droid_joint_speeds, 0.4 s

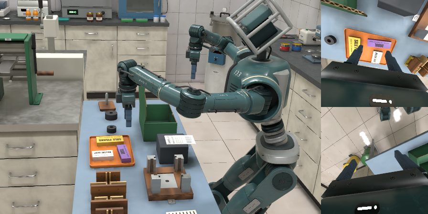R joints 99 73 -69 129 -69 111 -120, 311 -289 1038, 0 0 -100, 0 100 0, 110. L joints 100 42 -88 79 96 -100 54, 535 255 996, -1 0 -100, -28 96 0, 65. Torso joints 334. Base. Camera 248 1721 1656, 10 -92 -37, -99 -13 4

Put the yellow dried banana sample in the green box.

[0.00, 0.00, 0.00, 0.00, 0.00, 0.00, 0.00, 0.00, -0.16, -0.69, -0.02, -0.97, -0.14, 0.14, -0.21, 0.41, 0.000, 0.000, 0.000, 0.000]
